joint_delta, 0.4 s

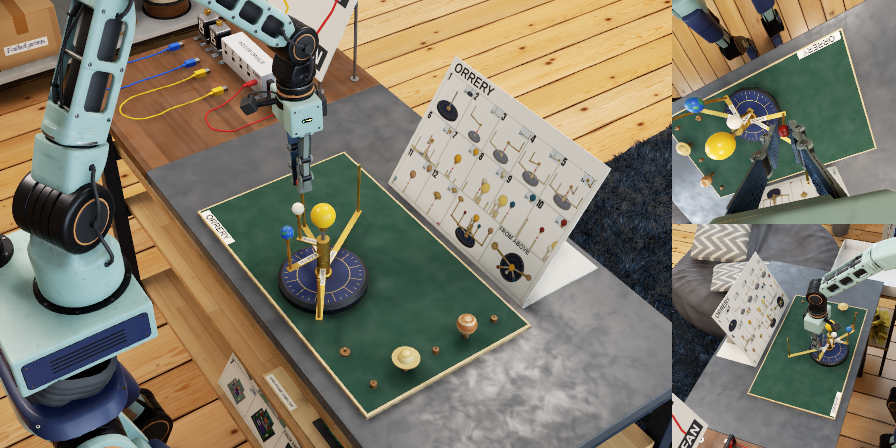R joints -26 25 -18 111 5 46 15, 468 66 179, 0 -6 -100, 16 98 -6, 17. Torso joints 411. Base. Camera -186 -1033 1242, 41 61 -68, 84 -55 1

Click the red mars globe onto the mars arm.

R494516500499497494509483 B500500500
